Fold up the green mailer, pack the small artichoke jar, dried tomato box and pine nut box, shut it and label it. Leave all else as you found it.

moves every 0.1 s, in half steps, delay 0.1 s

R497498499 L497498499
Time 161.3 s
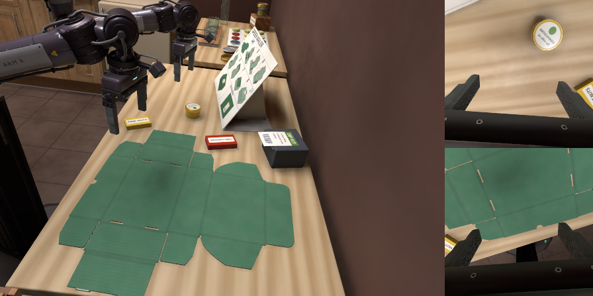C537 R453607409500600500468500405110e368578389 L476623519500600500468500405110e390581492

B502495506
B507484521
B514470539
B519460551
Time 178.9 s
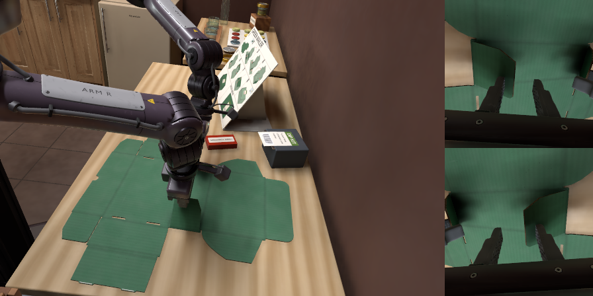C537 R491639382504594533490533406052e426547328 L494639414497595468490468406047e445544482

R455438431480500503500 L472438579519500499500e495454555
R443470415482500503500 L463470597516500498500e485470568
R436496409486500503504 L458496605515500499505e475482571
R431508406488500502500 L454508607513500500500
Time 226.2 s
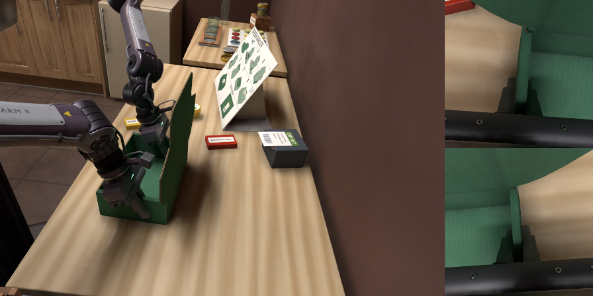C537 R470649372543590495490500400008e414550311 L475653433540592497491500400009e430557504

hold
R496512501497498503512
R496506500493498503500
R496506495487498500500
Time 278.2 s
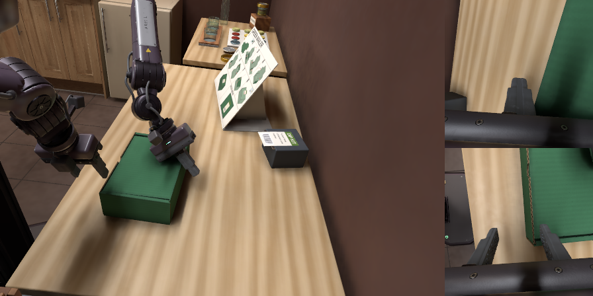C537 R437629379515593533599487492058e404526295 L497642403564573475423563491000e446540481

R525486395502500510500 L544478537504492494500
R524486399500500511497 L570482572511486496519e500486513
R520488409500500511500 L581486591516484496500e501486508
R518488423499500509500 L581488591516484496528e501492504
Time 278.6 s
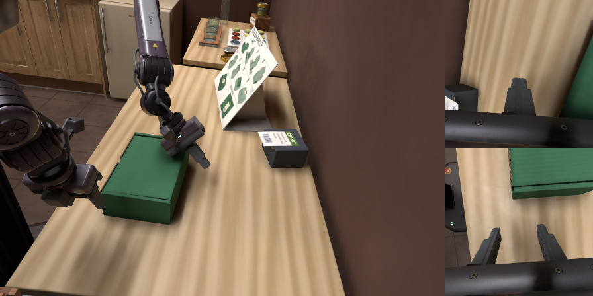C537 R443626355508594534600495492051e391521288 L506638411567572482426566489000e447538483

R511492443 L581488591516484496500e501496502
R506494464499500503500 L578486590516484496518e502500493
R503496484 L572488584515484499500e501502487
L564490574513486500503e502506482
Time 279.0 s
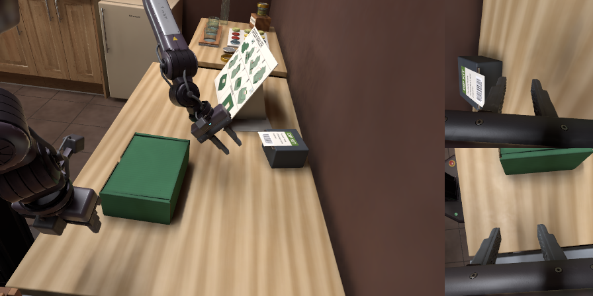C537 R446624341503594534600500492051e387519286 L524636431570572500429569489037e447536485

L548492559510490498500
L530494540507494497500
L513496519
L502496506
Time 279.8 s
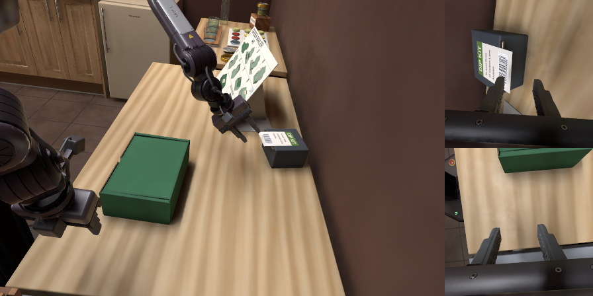C537 R446624341503594534600500492051e387519287 L537634444570571511430571489040e447537482

hold
R500498504
hold
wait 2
L514504503
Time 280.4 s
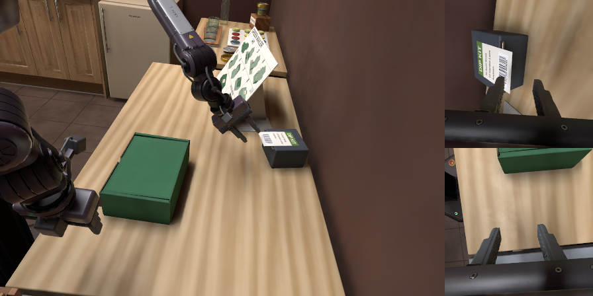C537 R447624341503594534600500492051e388519287 L537634444570571511430571489040e447537482

L529508504
L536506506
L534502506
L535498508
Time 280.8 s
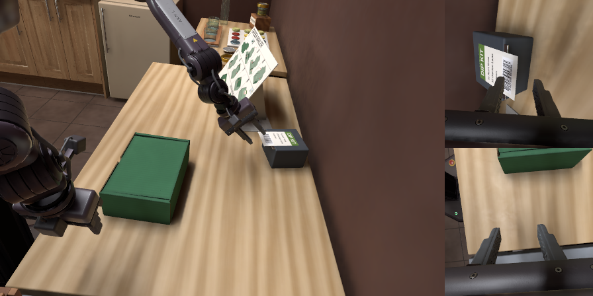C537 R447624341503594534600500492051e388519287 L542636445570571511430571489040e447540478

L529498509
L515498505
L501496504500500500496
L498496505
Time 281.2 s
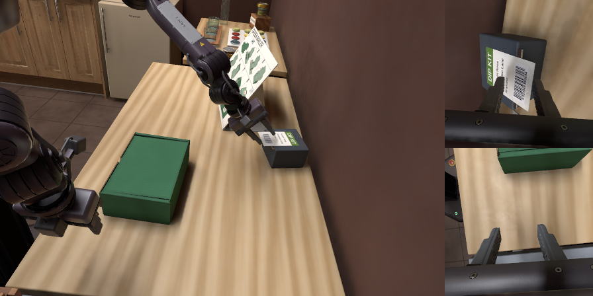C537 R447624341503594534600500492051e388519287 L549636446570571511430571489040e447543472

R497498503 L500494504
L499490503
L499488503
L499488503500500500496
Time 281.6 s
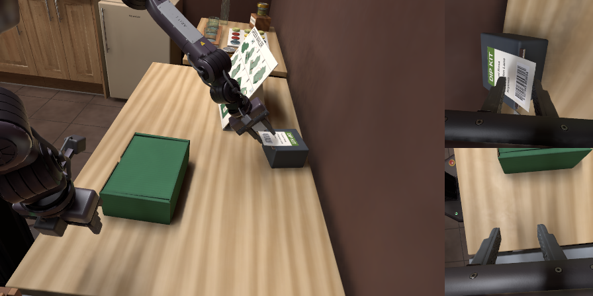C537 R447624341503594534600500492051e388519287 L550635446570571511430571489036e447542472

L499490503
L501494504499500498496
L499498503
L501498504500500500496
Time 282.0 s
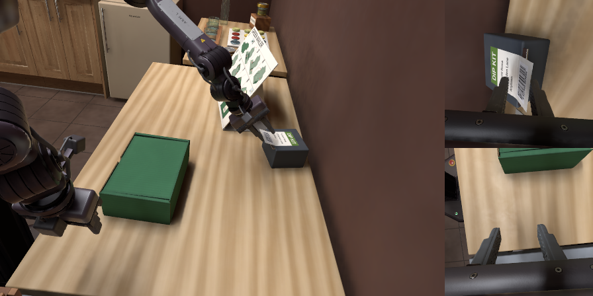C537 R446624341503594534600500492051e388519287 L549633446570571511430571489029e447541473

hold
L501498504499500498496
hold
L497500503500500500496
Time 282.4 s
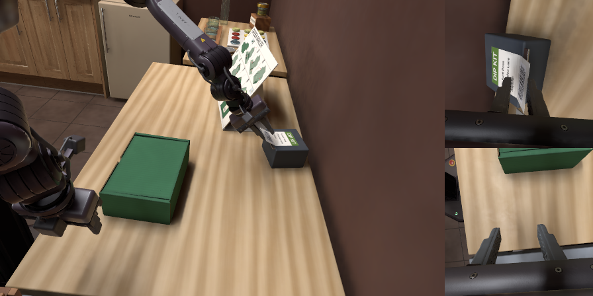C537 R446624341503594534600500492051e388519287 L550633446570571512430571489021e447542472

hold
L494496502500500500496
hold
L496498501499500498497
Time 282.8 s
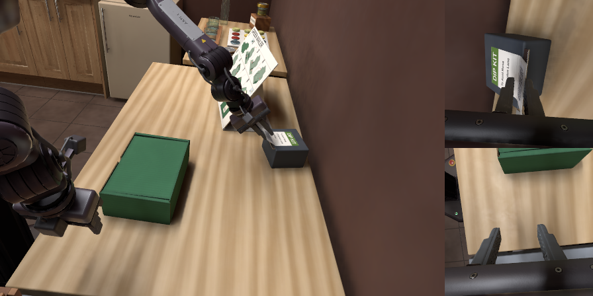C537 R447624341503594534600500492051e388519287 L550633446570571512430571489013e447542472

hold
L497498503498500501497
hold
L497496503500500500497
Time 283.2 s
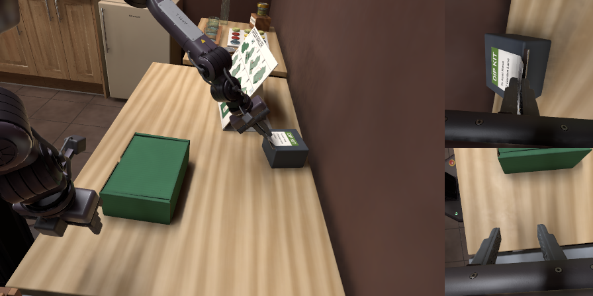C537 R447624341503594534600500492051e388519287 L550634446570571511430571489004e447542473

hold
hold
hold
hold
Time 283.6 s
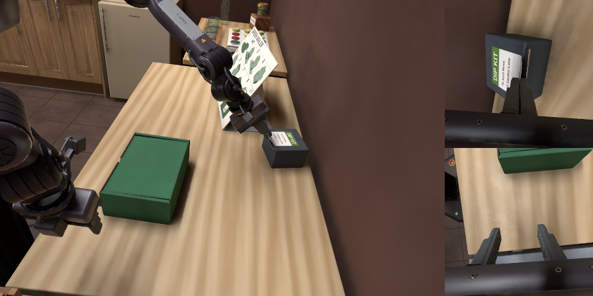C537 R447624341503594534600500492051e388519287 L550633446570571511430571489000e447542473

hold
hold
L494498502
L493498503
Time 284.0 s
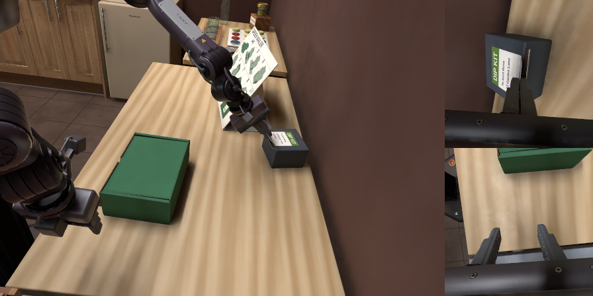C537 R447624341503594534600500492051e388519287 L550633446570571511430571489000e447542473

hold
hold
L493472503
L493446503e509462514
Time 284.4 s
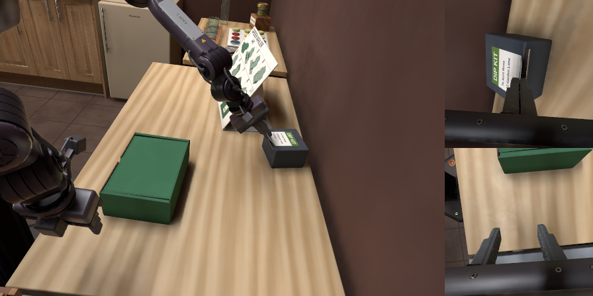C537 R447624341503594534600500492051e388519287 L550633446570571511430571489000e447541473

L497432503
L496430501
L497428503
L494430500
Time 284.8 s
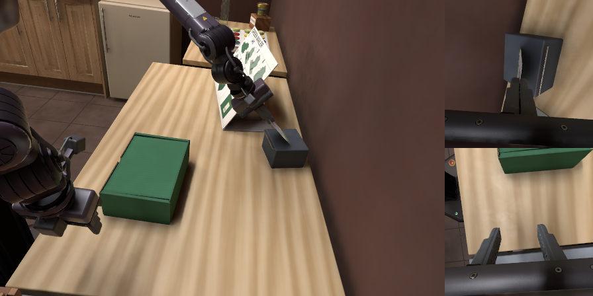C537 R446624341503594534600500492051e388519287 L549618446570571511430571489000e449531479

L473438491500502500500
L447448477500504500500e497460527
L418470462500508500500e493466526
L396490451500510500500e494480524
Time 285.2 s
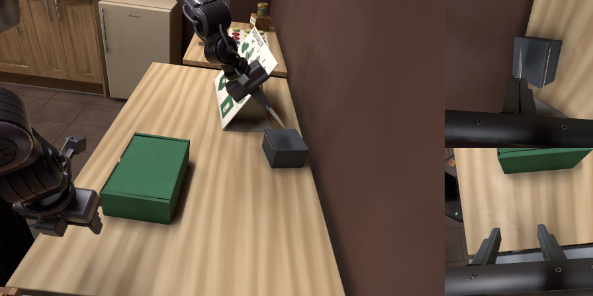C537 R447624341503594534600500492051e388519287 L541606442570571509430571490000e448522486

L387500448500508500500
L387502448500508500500
L388502446500510500500
L388502446500510500500e506506487
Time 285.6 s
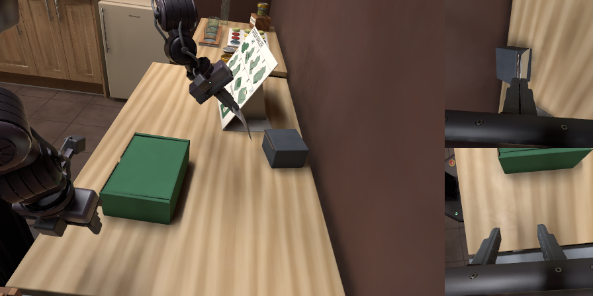C537 R446624341503594534600500492051e388519287 L517605430571570504430571496000e447519492

L386504446501510502500e507506474
L385502444501508502500e511514462
L385502444500508500500e512526453
L386502446500510500500e512522440
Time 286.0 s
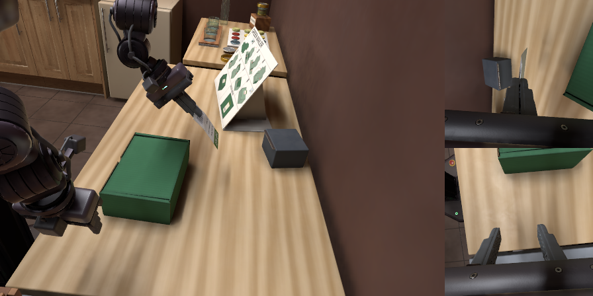C537 R446624341503594534600500492051e388519287 L492606418571571499429571501000e448521487

L386502446500510500500e513494408
L391502449500508500500e507466380
L418518462500506500500e501466389
L449530478e491476418
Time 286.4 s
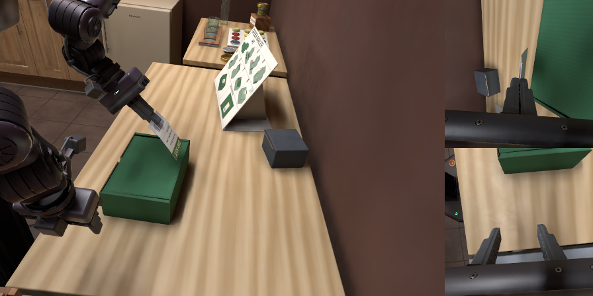C537 R447624341503594534600500492051e388519287 L468607406571570494430571506000e450520468

L476522494e495492457
Le498498490
L498500505
L497500503500502500500
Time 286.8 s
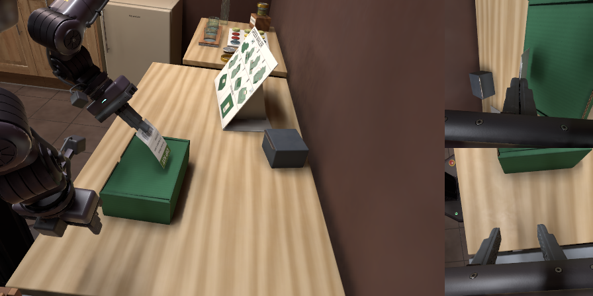C537 R447624341503594534600500492051e388519287 L464611404571570493430571506000e449517456

hold
hold
hold
hold
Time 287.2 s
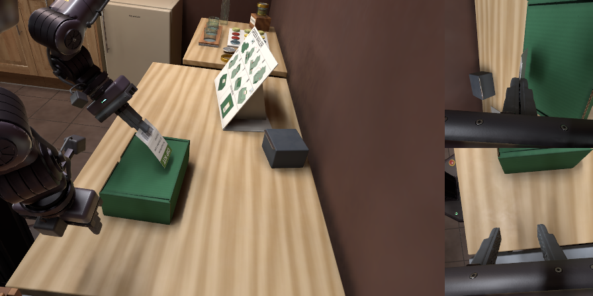C537 R446624341503594534600500492051e388519287 L464611404571570493430571507000e449517457

L500498504
L501500504
hold
hold
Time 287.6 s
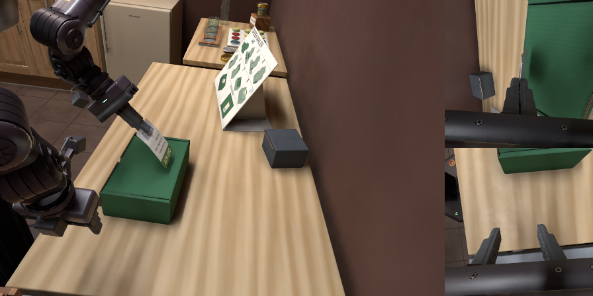C537 R447624341503594534600500492051e388519287 L465611404571570493430571507000e449517457

L496498501
hold
R504498511500500500496 L496508501e499498492
R514500531502500499500 L497526503e496494478
R527502556504502499490 L495536504e495504476
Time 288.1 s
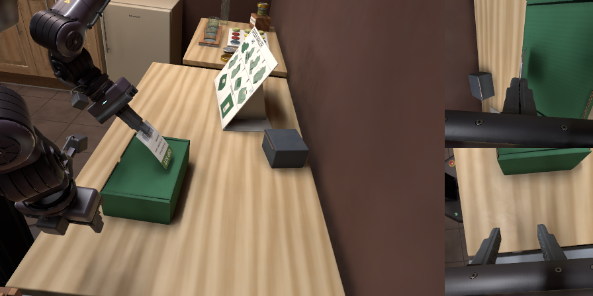C537 R447624343503594534600500492051e389519287 L464613404571571493430571507000e449517456

R542502578504502500500 L491536503e497516480
R550502594504500500487 L483536506
R555502601506500500500 L479534506
R553502602506502498494 L478534504
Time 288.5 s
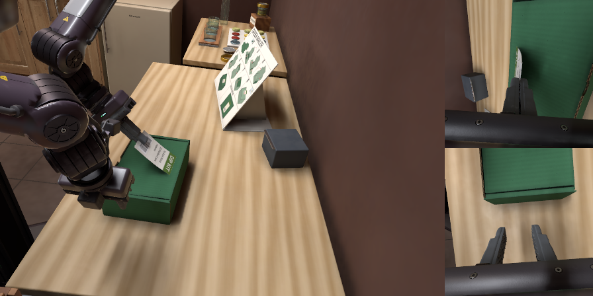C537 R457625360503593538600500491036e402521294 L462621405571570493430571507000e448520451

R548502601506502498500 L480532503
R541504598506502498500e564514562 L480532503
R531506595 L482532503
R521508590502500499500 L489524504
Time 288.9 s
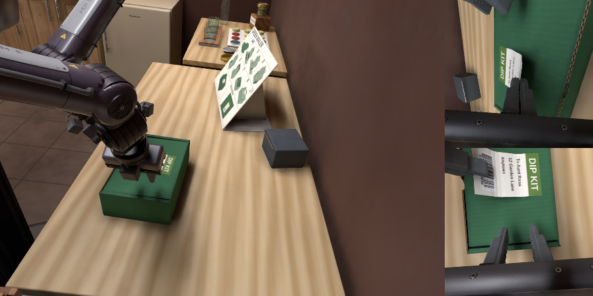C537 R468627382504591541599500490030e417525306 L458629405571570493430571507000e447527448

R511510586 L493512503
R506514579
R505518571
R502526552 L496498501501500502514
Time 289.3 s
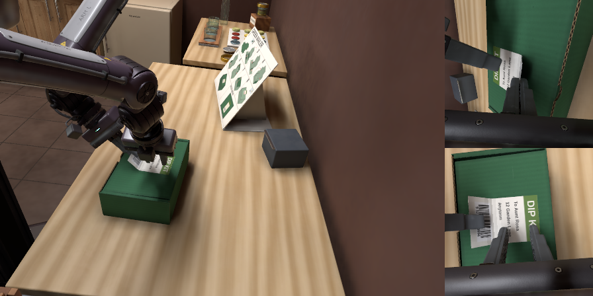C537 R471630401504591542600500490030e426529319 L458631405571570493430571507000e446530447

R500532530
R500528511 L496498501500500500500
hold
R499510498499500498497 L484492502500500500503
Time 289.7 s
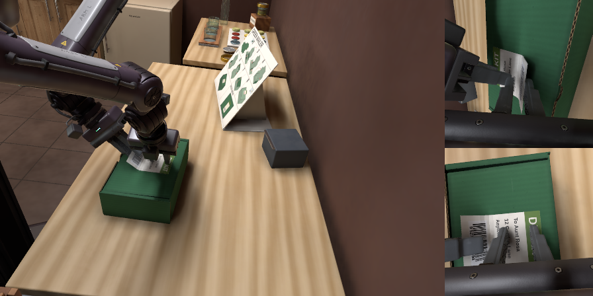C537 R472634407504590543600500490030e429534325 L458632405570571493430571507014e446529448

L461486504e494508485
Re505500507 L448478520499500503504e496500489
L445468546501500508500e504466494
R497500497 L453460573501500515504e507418497
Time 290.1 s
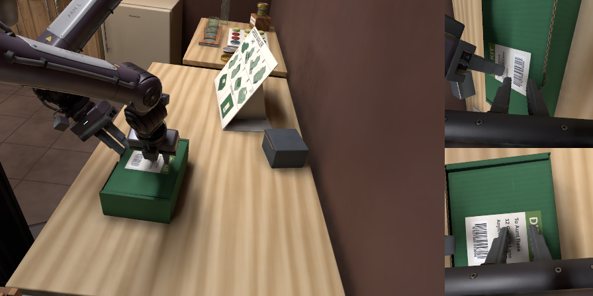C537 R472634407504590543600500490028e429533326 L449628408569572493428569507021e446530446

R491482499 L463456595503500520500e513400536
R477468502 L468454604504498522503e518410587
R459470505 L467456600502498523500e513422615
R451490505 L470462586503500518500e504438625
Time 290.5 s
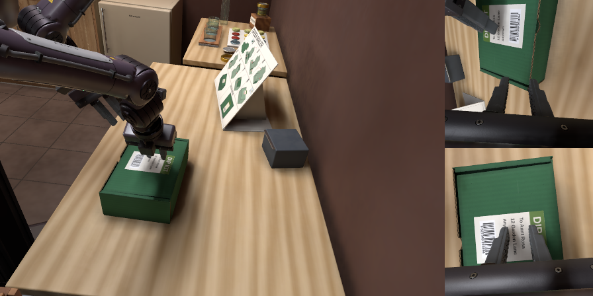C537 R469630407504591542600500490027e429531323 L441618428557582494419558508028e448512453

R459510505 L476470562501500515500e495466619
R473526502 L484482536501500508500e494488592
R489530500
R499524498 L500498500500500500503
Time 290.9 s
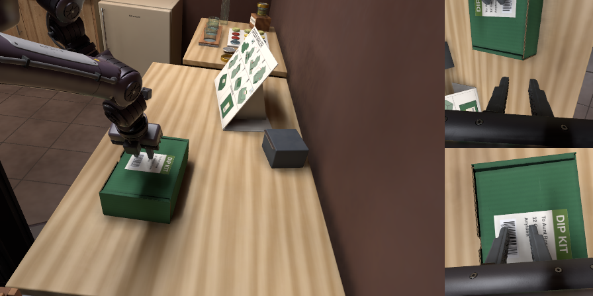C537 R461633408505591542600500490027e427532321 L437613441550587495414550509028e448504477

L499500496
hold
hold
hold
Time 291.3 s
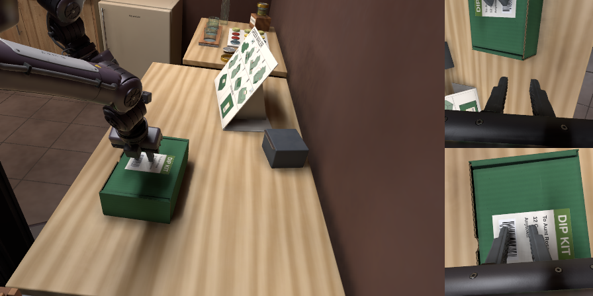C537 R461635408505590543600499490027e427534321 L437613440550587495414550509031e448504478

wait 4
L497498499
L499498496
hold
L497500499
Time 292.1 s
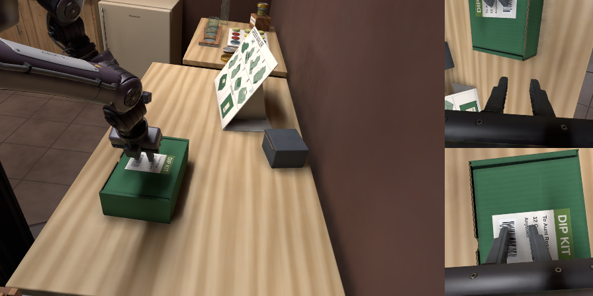C537 R461635408505590543600499490027e427534321 L437613440550586495414550509031e448504477

hold
R499502496
R497482493
R496458482498502501504
R486440467498500501500
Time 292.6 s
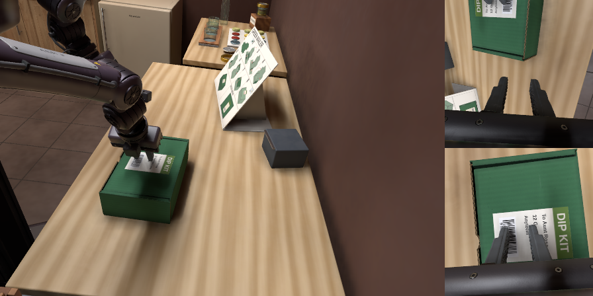C537 R461632407505591542600499490027e426533320 L437613440550587495414550509031e448504477

R471438445496500501510
R459446425496500501500e457454437
R450460412496500501515
R448466406494500500500
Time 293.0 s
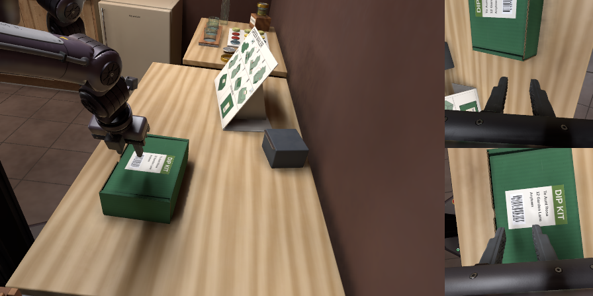C537 R455620393504592540599500490042e420524309 L437613440550587495414550509031e448504477

R449468408494500500506
R450470412494500502500
R455472419494498502500e427478453
R464478439494498502500
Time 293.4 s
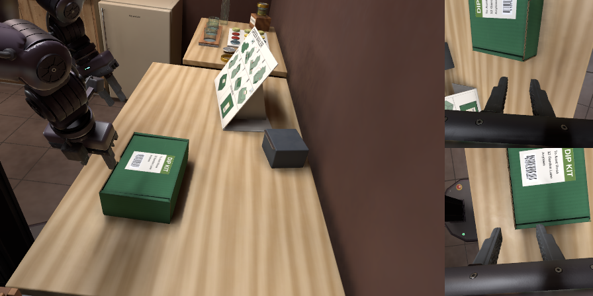C537 R444613372504593536599500489048e402519294 L437613439550587495414550509031e448504477

R476484460
R489492483498500501500
R497498497498500501503
hold
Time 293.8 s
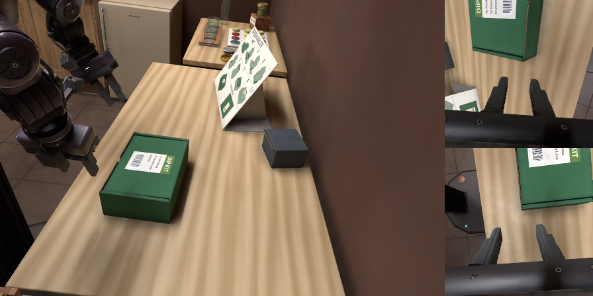C537 R440610365503594534599500490048e392517289 L437613439550587495414550509031e448504477

hold
hold
hold
hold
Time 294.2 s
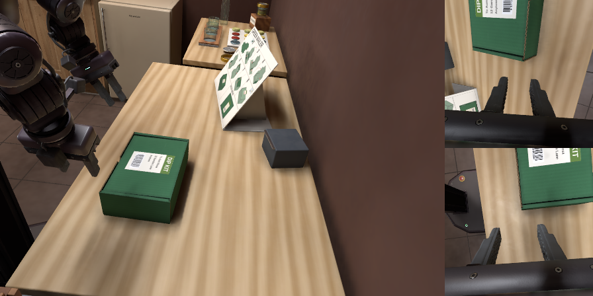C537 R440610365503594534599500490051e393517289 L437613440550587495414550509031e448504477

hold
hold
hold
hold
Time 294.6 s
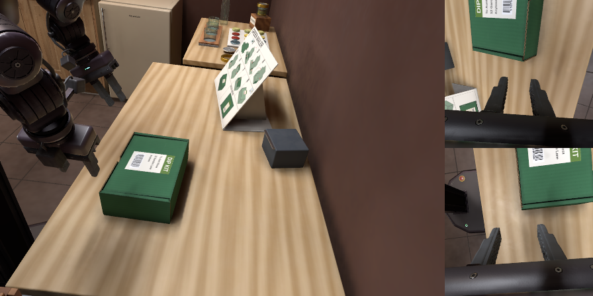C537 R440610365503594534599500490051e393517289 L437613440550587495414550509031e448504477

hold
hold
hold
hold
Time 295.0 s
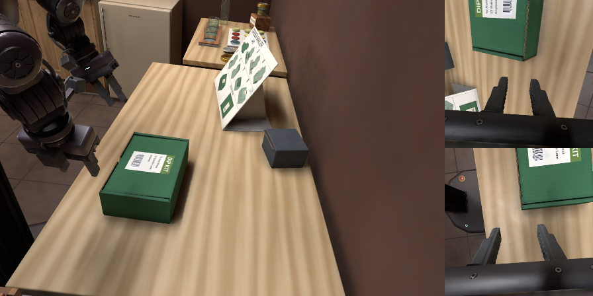C537 R440610365503594534599500490051e393517289 L437613440550587495414550509031e448504477

done
